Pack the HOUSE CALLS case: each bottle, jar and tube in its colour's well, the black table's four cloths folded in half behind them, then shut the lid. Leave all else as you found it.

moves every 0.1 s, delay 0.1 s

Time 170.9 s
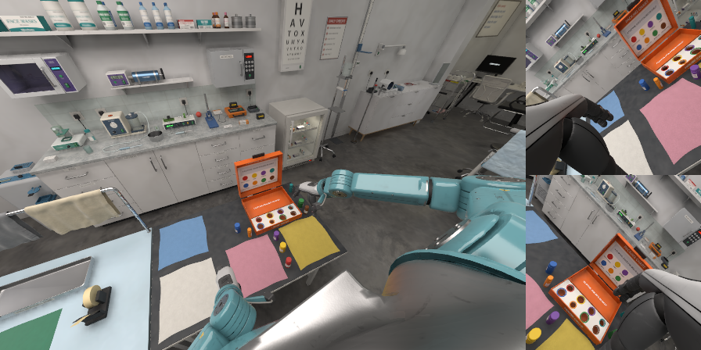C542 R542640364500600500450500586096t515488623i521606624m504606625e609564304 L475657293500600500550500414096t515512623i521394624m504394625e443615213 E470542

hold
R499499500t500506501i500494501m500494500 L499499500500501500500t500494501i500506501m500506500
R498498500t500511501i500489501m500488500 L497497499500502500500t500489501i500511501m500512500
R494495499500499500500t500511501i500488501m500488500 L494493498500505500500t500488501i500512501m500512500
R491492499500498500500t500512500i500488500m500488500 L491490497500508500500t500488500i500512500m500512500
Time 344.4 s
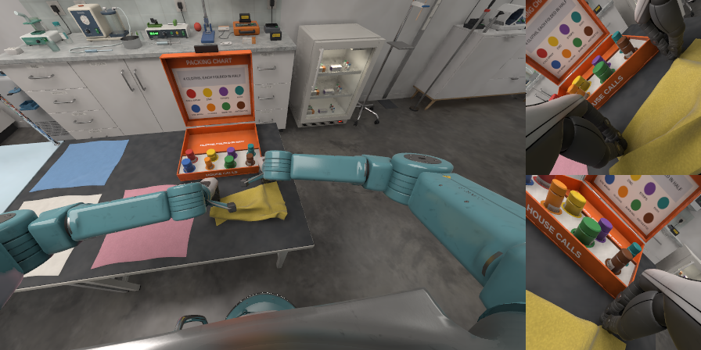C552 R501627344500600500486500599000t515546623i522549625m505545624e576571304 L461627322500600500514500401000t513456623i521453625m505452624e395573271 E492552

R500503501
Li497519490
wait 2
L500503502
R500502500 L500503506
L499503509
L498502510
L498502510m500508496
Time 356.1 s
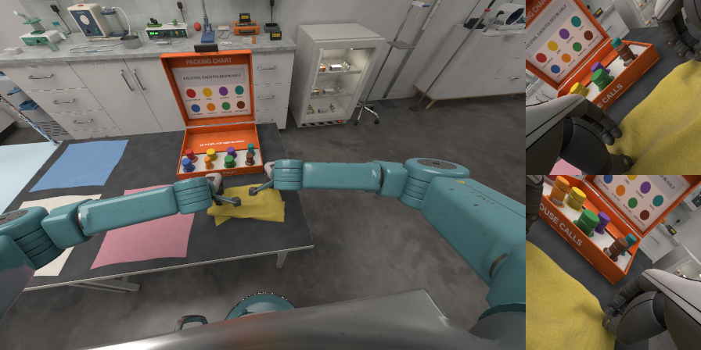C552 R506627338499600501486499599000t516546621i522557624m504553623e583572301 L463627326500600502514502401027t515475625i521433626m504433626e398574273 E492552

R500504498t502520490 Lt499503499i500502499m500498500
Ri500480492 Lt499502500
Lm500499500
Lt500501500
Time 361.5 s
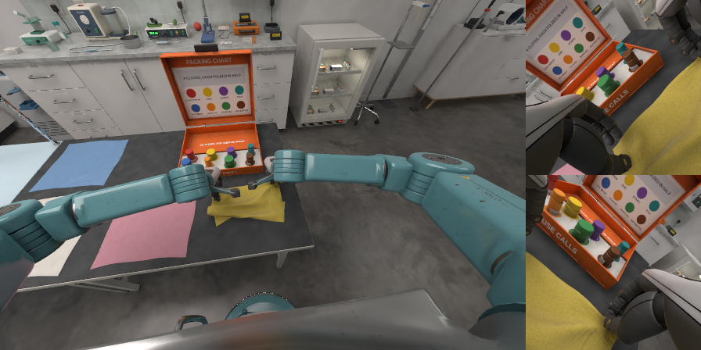C552 R507620338500600500486500599000t514547621i520555625m503553624e583569302 L463620327500600499514499401025t515473624i521433626m504433625e398571275 E492552

hold
R500500500
Lt500504500i500496500m500496500
L501502500
L501504501501500500500m500497500
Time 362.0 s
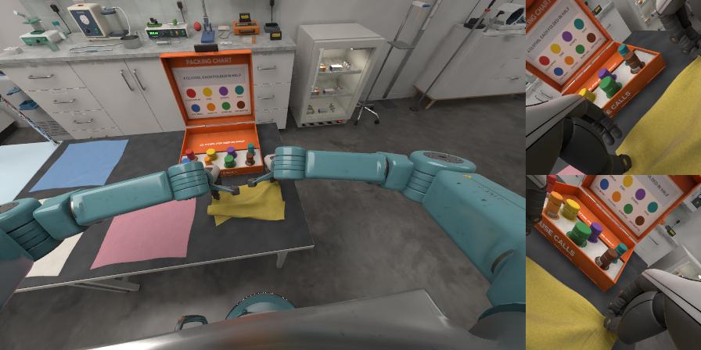C552 R507619338500600500486500599000t514547621i520555625m503553624e583569303 L463620327500600499514499401027t515474624i521432626m504432625e398571275 E492552

L502505501
L502507501502500500500
L502509501502500500500
L502510501
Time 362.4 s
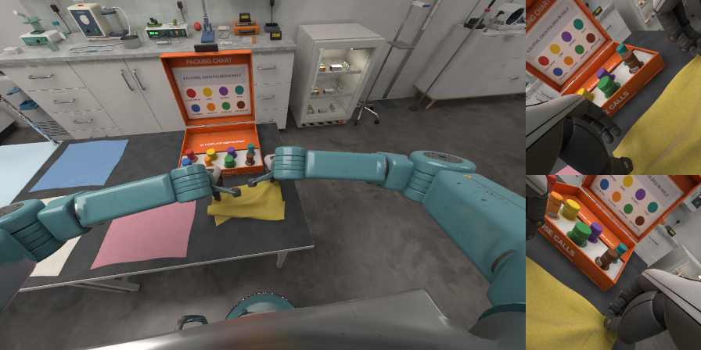C552 R507619338500600500486500599000t514547621i520555625m503553624e583569303 L464621328500600500514500401033t515477624i521429626m504430625e399572275 E492552

L501509501501500500500
L501508500
L500506500
L500504500
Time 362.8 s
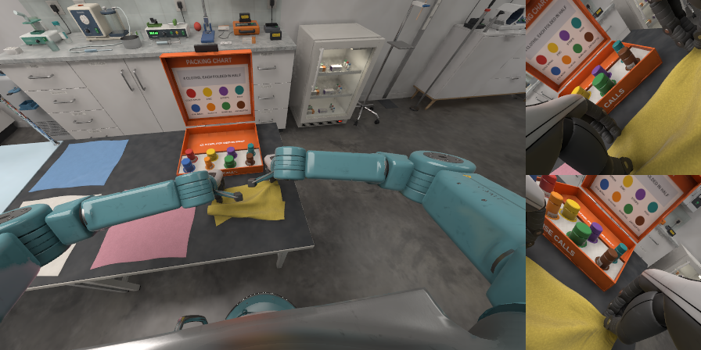C552 R507619338500600500486500599000t514547621i520555625m503553624e583569303 L464625328500600502514502401033t515477624i521429626m504430625e400574274 E492552

L500503500
hold
hold
hold
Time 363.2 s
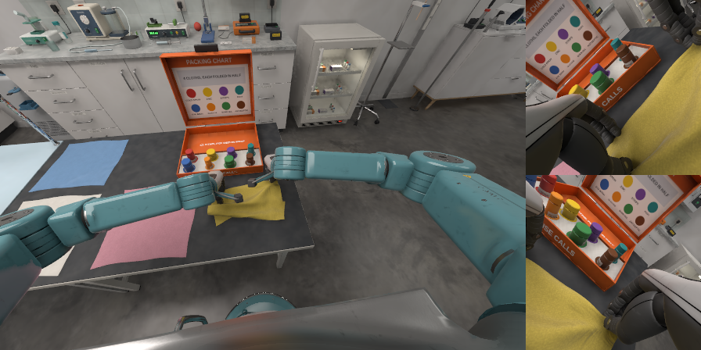C552 R507619338500600500486500599000t514547621i520555625m503553624e583569303 L464627328500600502514502401033t515477624i521429626m504430625e400574274 E492552

hold
hold
hold
L501500499
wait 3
L500501501
L500503501
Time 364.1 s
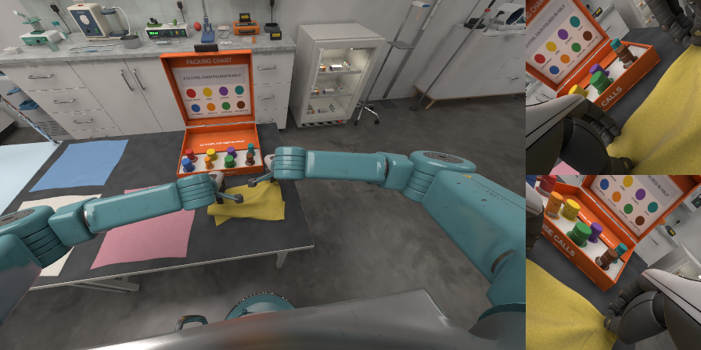C552 R507619338500600500486500599000t514547621i520555625m503553624e583569303 L464627328500600502514502401033t515477624i521429626m504430625e400575274 E492552

L500504500
L500504499
L500505500t501499500
hold
hold
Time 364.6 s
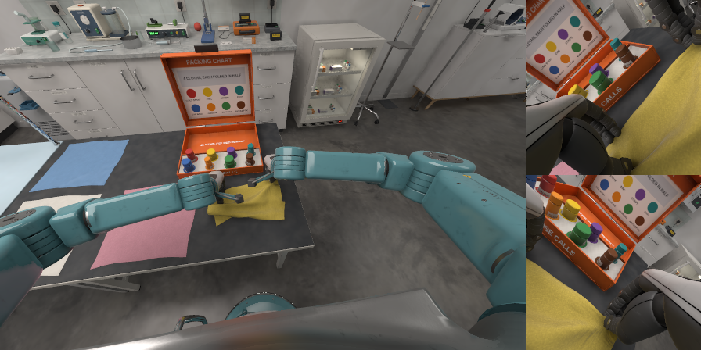C552 R507619338500600500486500599000t514547621i520555625m503553624e583569303 L464627329500600502514502401033t514477624i521430626m504430625e400575274 E492552

hold
L500504499t501495500i500506500m500505500
hold
Li500507500m500505500
L500504499t501494500i500502499m500505500
Lt501494500i500502499m500505500
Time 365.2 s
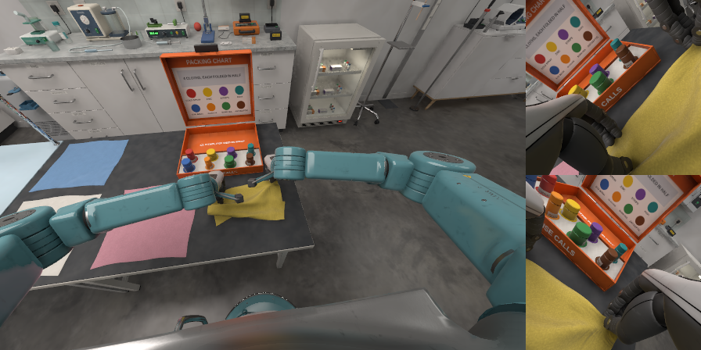C552 R507619338500600500486500599000t514547621i520555625m503553624e583569303 L464627329500600503514503401028t515476625i521432626m504434625e400575274 E492552

Lt500494500m500506500
Lt501493500m500506500
L499504499t501492499m500501499
Lt501492499
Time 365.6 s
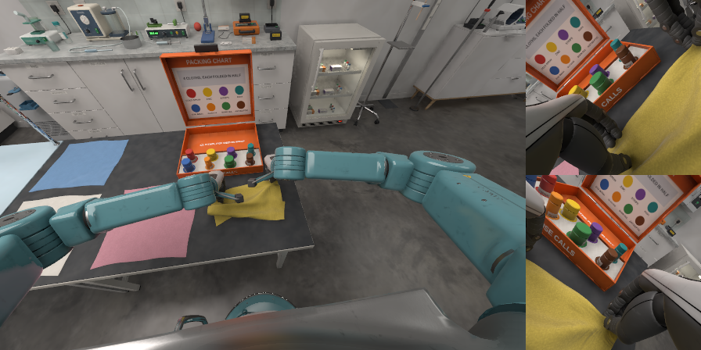C552 R507619338500600500486500599000t514547621i520555625m503553624e583569303 L464627329500600503514503401022t515472625i521433625m504437626e400575274 E492552

Lt500493499
hold
Lt500494500
Lt500494500
L499504501t500493499
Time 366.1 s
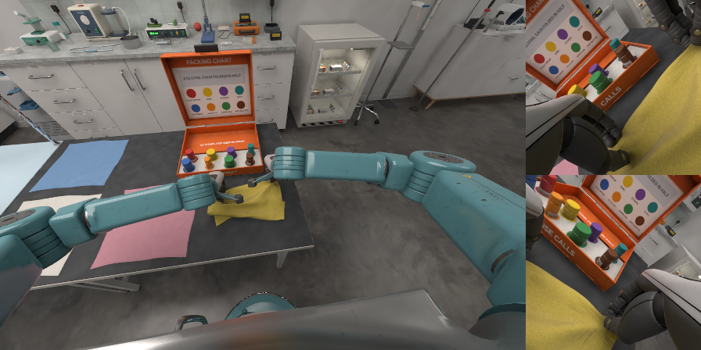C552 R507619338500600500486500599000t514547621i520555625m503553624e583569303 L464627328500600502514502401018t515468625i521433625m504437625e400575274 E492552

Lt500491499
Lt501491499
L498504501t501490499
Lt501488498
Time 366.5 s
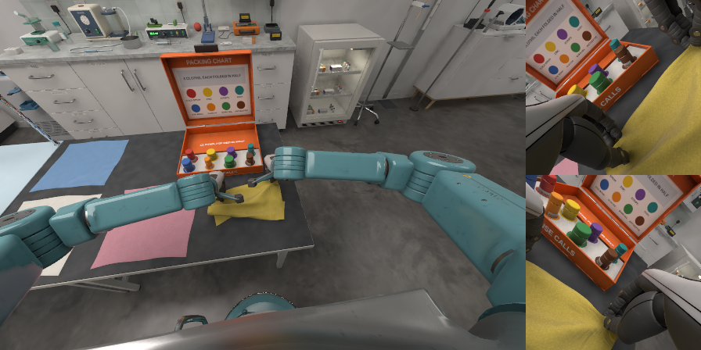C552 R507619338500600500486500599000t514547621i520555625m503553624e583569303 L465627328500600502514501401016t514466626i521433625m504437625e400575274 E492552

L498503502t501488498
Lt501488498
Lt501489496i500503499m500502499
L499503501t502479491i499511497m500506498
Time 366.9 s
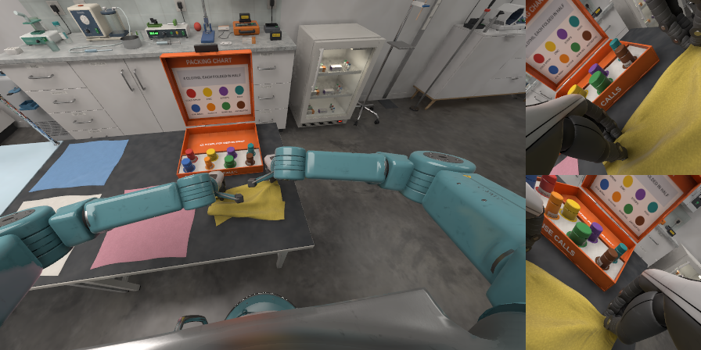C552 R507619338500600500486500599000t514547621i520555625m503553624e583569303 L465627328500600501514501401010t515461626i521434625m504437625e400575274 E492552

Lt503468486i499520494m500511496
Lt503469485i499519494m500513496
L499503500
L499504500i499518493
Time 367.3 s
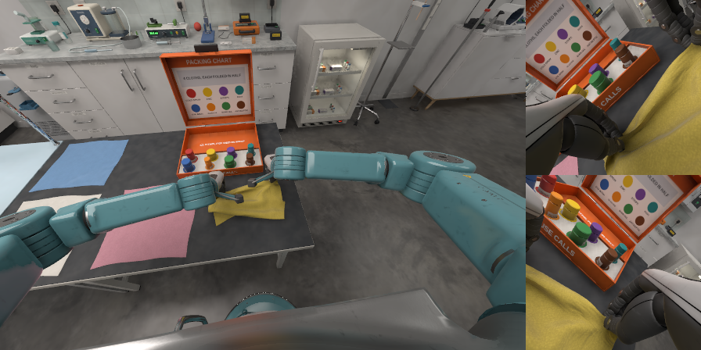C552 R507619338500600500486500599000t514547621i520555625m503553624e583569303 L464627328500600502514502401000t516451623i521438625m503441625e400575274 E492552

hold
hold
hold
hold
hold
L499505499
hold
L499504499
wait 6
R500498500 L499502499
R500495500 L499499499
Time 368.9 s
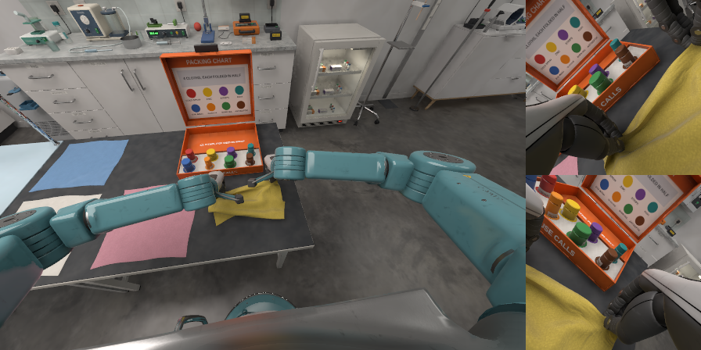C552 R507619338500600500486500599000t514547621i520555625m503553624e583569303 L464627328500600503514503401000t516451623i520438625m503441625e400575274 E492552

R500491499 L499492500498500500500
R500486497 L499484500498500500500
R501480496 L499477500498500500500
R502476495 L499473500
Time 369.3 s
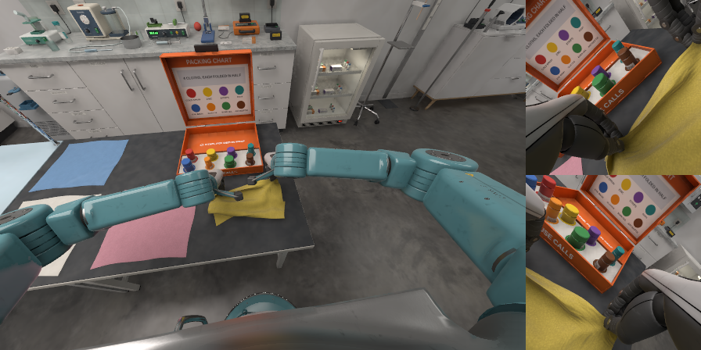C552 R507616337500600500486500599000t514547621i520555625m503553624e583568303 L464624328500600501514501401000t516451623i520438625m503441625e400574274 E492552

R502475494 L499470500499500500500
R501475493 L499471498e497485507
R501475494 L498471498
R502475495e500486505 L498471498
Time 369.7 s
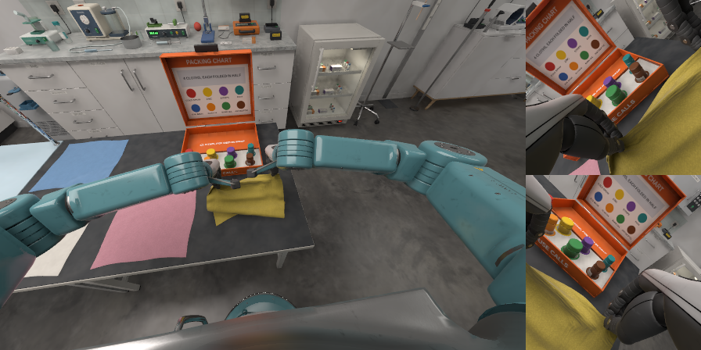C552 R507605335500600500486500599000t514547621i520555625m503553624e584564305 L464612328500600499514499401000t516451623i520438625m503441625e399568277 E492552

R502475496 L498470498
R501475497 L498470498
R500474498 L498471499
R501474499 L499471500
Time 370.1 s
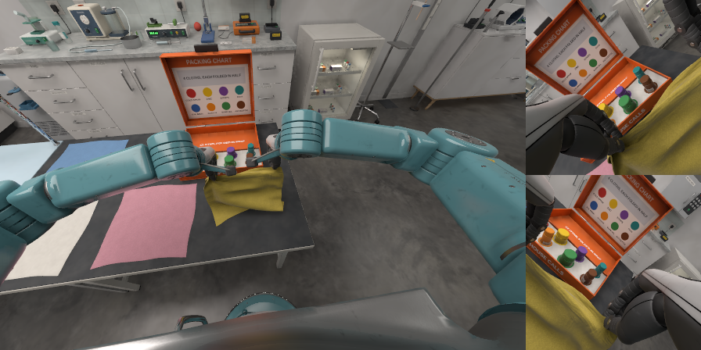C552 R508594333500600500486500599000t514547621i520555625m503553624e584559307 L463599327500600499514499401000t516451623i520438625m503441625e398563279 E492552

R501474500 L499471500
R501474501 L499470500
R501474501e498483504 L499470501e501482507
R501474500e500477504 L499470501e500475507
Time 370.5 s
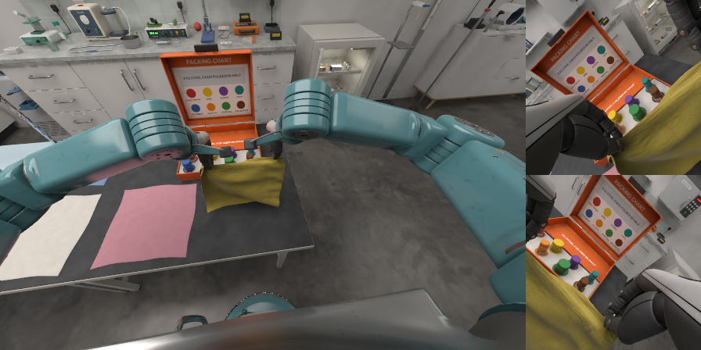C552 R508583333500600500486500599000t514547621i520555625m503553624e582554308 L463586327500600499514499401000t516451623i520438625m503441625e399557281 E492552

R501474500e501472504 L499471500e497467506
R502474501e502471503 L499472500e496464504
R501478501e502474501 L499475501e499471503
R501483501e501481500 L499480501e499478501
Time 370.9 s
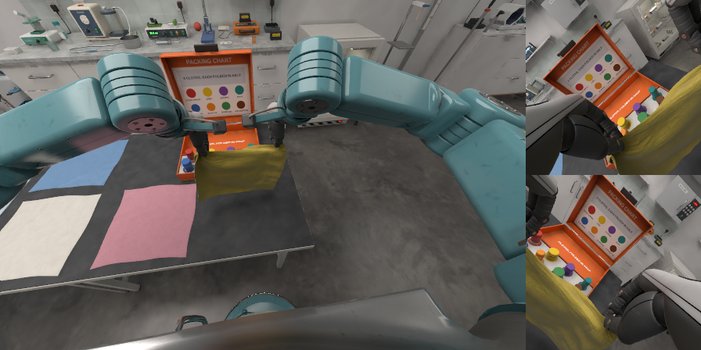C552 R508572333500600500485500599000t514547621i520555625m503553624e583543310 L463574327500600499514499401000t516451623i520438625m503441625e398545284 E492552

R501489501 L499487500e497483499
R502493500 L498492501e498487499
Le499493499
hold
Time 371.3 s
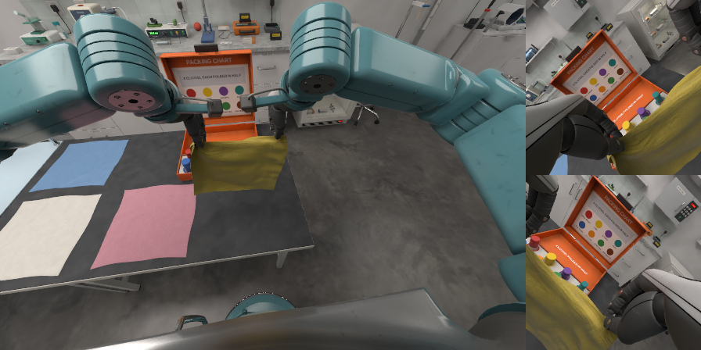C552 R508567333500600500486500599000t514547621i520555625m503553624e583537310 L463568327500600499514499401000t516451623i520438625m503441625e397537284 E492552

hold
R501501501 L499501500
hold
hold
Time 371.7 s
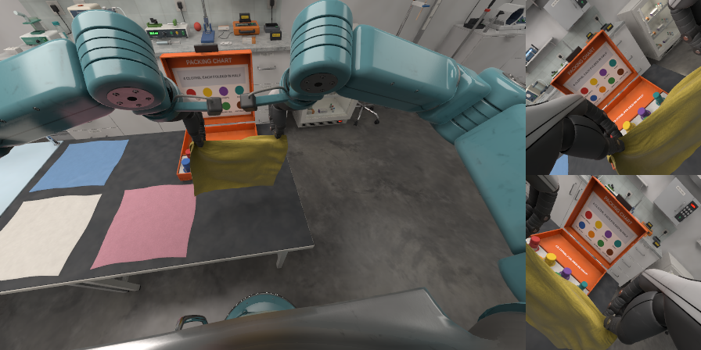C552 R508566333500600500486500599000t514547621i520555625m503553624e583537310 L463567327500600499514499401000t516451623i520438625m503441625e397537284 E492552

hold
hold
hold
hold
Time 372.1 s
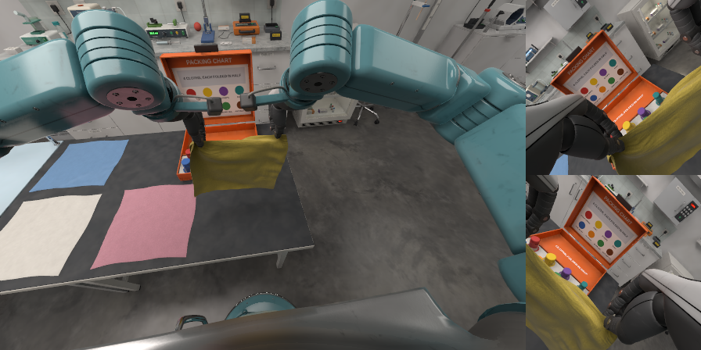C552 R508566333500600500486500599000t514547621i520555625m503553624e583537310 L463567327500600499514499401000t516451623i520438625m503441625e397537284 E492552

hold
hold
hold
hold
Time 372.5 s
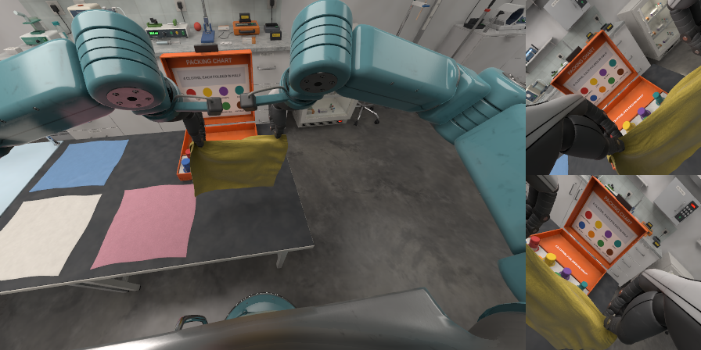C552 R508566333500600500486500599000t514547621i520555625m503553624e583537310 L463567327500600499514499401000t516451623i520438625m503441625e397537284 E492552

hold
hold
hold
hold
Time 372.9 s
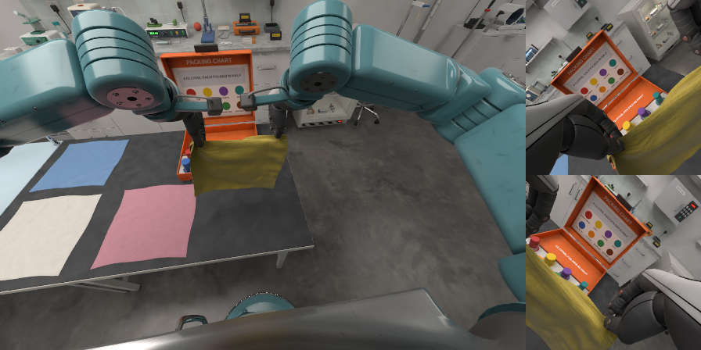C552 R508566333500600500486500599000t514547621i520555625m503553624e583537310 L463567327500600499514499401000t516451623i520438625m503441625e397537284 E492552

hold
hold
hold
hold
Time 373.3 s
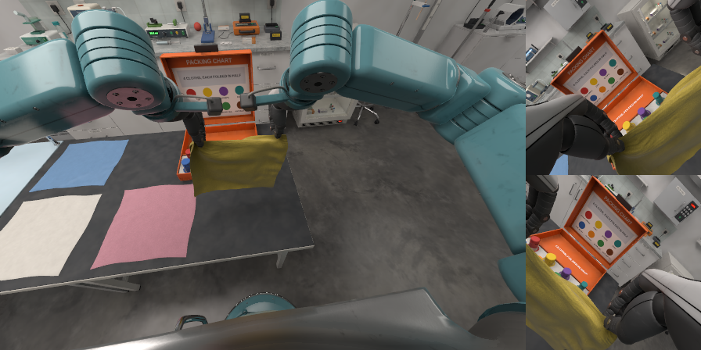C552 R508566333500600500486500599000t514547621i520555625m503553624e583537310 L463567327500600499514499401000t516451623i520438625m503441625e397537284 E492552

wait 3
R501501499 L499502499
R500501497e501494500 L499504497
R500502493499501500500e501492500 L499506493499499500500
R500502489498501500500e501490499 L499508489498499500500
R500503485497500499500e500489499 L500510484497500500500e495498496
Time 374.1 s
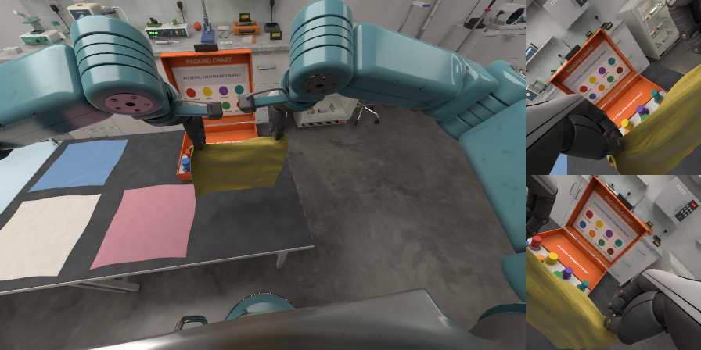C552 R508566330500600499486501599000t514547621i520555625m503553624e583535310 L463569324500600498514498401000t516451623i520438625m503441625e397537284 E492552

R500504481496500499500e500488499 L501513480497500499500e493494495
R500505479495500499500e499491500 L501513478496499499500e496497497
R501505479494500499500e500491499 L502512478494499499500e498501499
R502506478494500499500e501489499 L503511478494500499500e497498498
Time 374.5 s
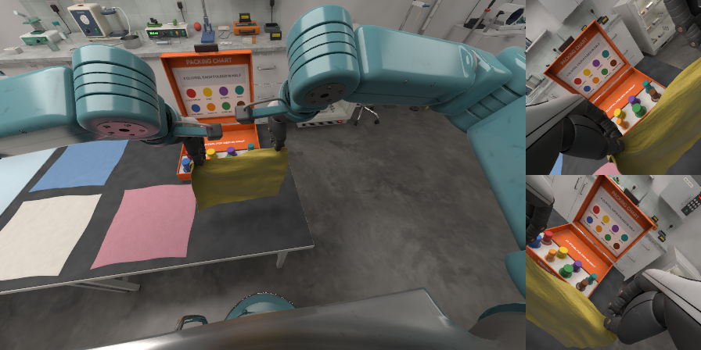C552 R508568322501600493486507599000t514547621i520555625m503553624e583531310 L464573316501600494515493401000t516451623i520438625m503441625e395536282 E492552

R502506476494500499500e500492499 L502511477494500500500e499493499
R502507476493500499500e499497500 L502510476493500500500e498495499
R503508477493500499500e501497500 L503510477493500499500
R503509478494500499500e500493499 L503511478494500499500
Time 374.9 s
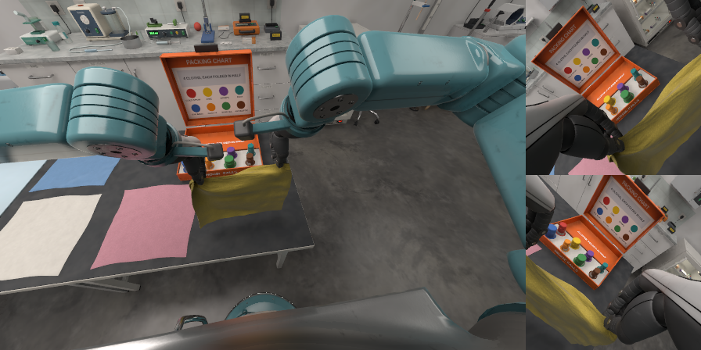C552 R508571312502599484486516598000t514547621i520555625m503553624e582528310 L465578306502599484514484402000t516451623i520438625m503441625e395535282 E492552

R502510479494500499500e499495499 L503513479494500499500e500501500
R502513480494500499500 L503515480494500499500e499496499
R502516483495500499500 L503516483495500499500
R501517490 L502516490
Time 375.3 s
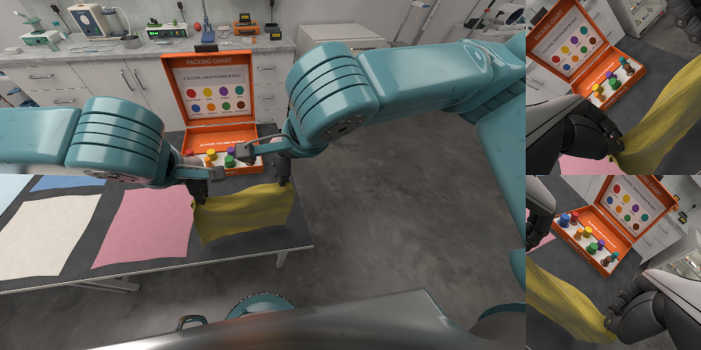C552 R510576303503597477487523596000t514547621i520555625m503553624e582527310 L466584297503597477514476404000t516451623i520438625m503441625e395535282 E492552

R500515497 L500515497
R500510500 L499511501501500500500
R500507501501500500500 L500507501
hold
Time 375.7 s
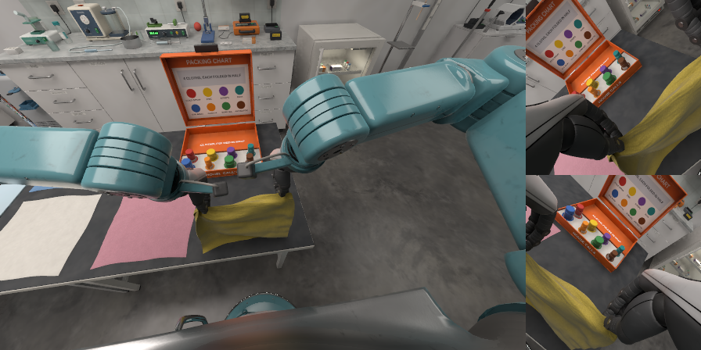C552 R510581302504597475487525596000t514547621i520555625m503553624e582531310 L466589295504597476514476404000t516451623i520438625m503441625e395538282 E492552

L500501500
hold
hold
R500501501 L499501502
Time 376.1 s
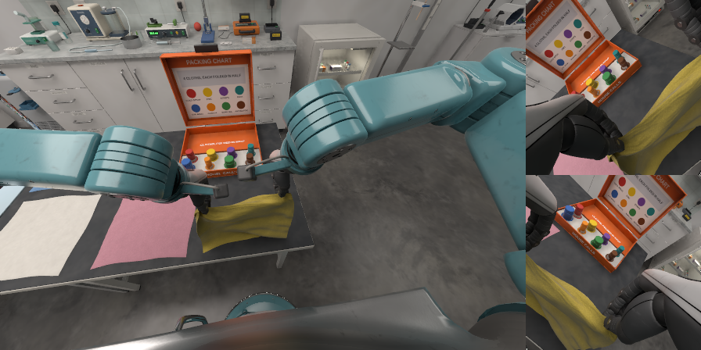C552 R510582302504597476487524596000t514547621i520555625m503553624e581531310 L466590295504597476514476404000t516451623i520438625m503441625e395539282 E492552

R499503503501500501500 L499502504501500501500
R499505506502500501500 L499505506503500501500
R499507509503500501500 L499508509504500501500
R498510513504500501500 L497511513504500500500
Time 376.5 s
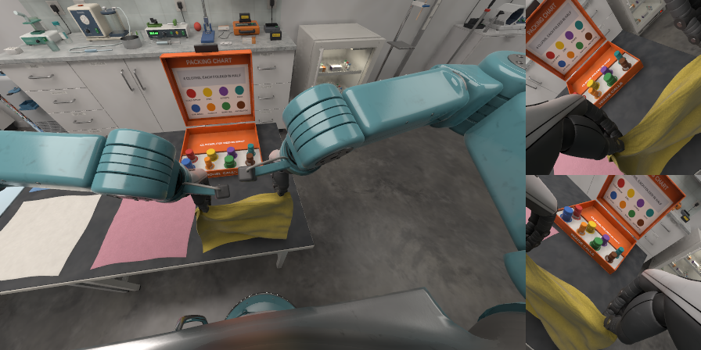C552 R509583304503598478486522597000t514547621i520555625m503553624e582532310 L466591298503598479514479403000t516451623i520438625m503441625e395539282 E492552

R498513515505500501500 L497513516505500501500
R498514516506500501500 L497514517506500501500
R498515516506500501500 L498514516506500501500
R498515516505500501500 L497515516505500501500
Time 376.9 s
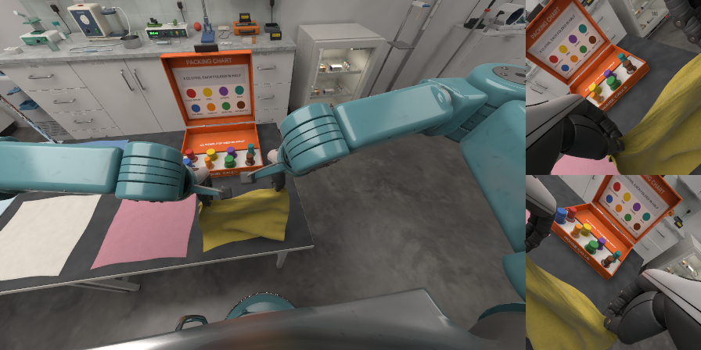C552 R508589310501599486486515598000t514547621i520555625m503553624e582535310 L465597304502599486514486402000t516451623i520438625m503441625e394543282 E492552

R498515516505500500500 L497516516505500501500e500505500
R498516516505500500500 L497516516505500500500
R498516516504500501500 L498515515505500500500
R498516515504500501500e501505500 L498516515504500500500
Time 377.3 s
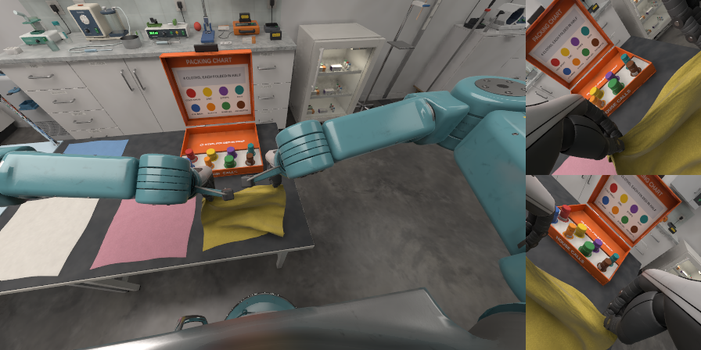C552 R507595317501600492486508599000t514547621i520555625m503553624e582539310 L464603311501600493514493401000t516451623i520438625m503441625e394545281 E492552

R499516515505500501500e499507499 L498517515504500501500
R498516515505500501500e499509499 L497516515505500501500
R498516515504500501500e499510499 L498517515504500500500
R498517515e498508500 L497518515
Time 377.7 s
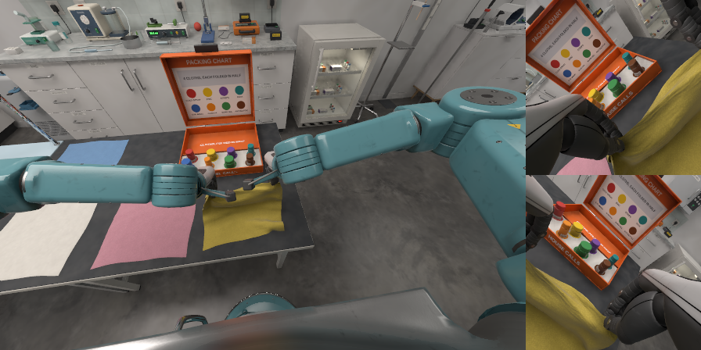C552 R506603324500600498486502599000t514547621i520555625m503553624e582543310 L463610318500600499514499401000t516451623i520438625m503441625e395549281 E492552

R498517515 L497518516501500500500
R498516515 L497518516
R498516515 L498518516
R498516516 L498516513
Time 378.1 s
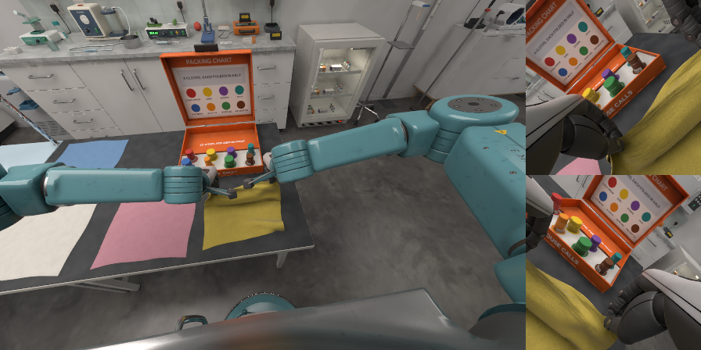C552 R505609331500600499486501599000t514547621i520555625m503553624e581546310 L462618325500600500514500401000t516451623i520438625m503441625e396553281 E492552

R498517515 L498514510
R498517515 L499513507
R498517515 L499511505
R498517515 L499508503
